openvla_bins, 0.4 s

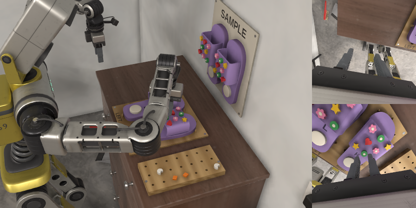R 36 27 1257, 0 76 65, 97 15 -18, 22. L -239 -204 1447, 0 76 64, 31 61 -73, 56. Base. Camera 920, 0 -76 -65

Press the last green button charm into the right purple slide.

110 125 80 128 166 160 50 128 128 128 128 128 128 129 128 128 128
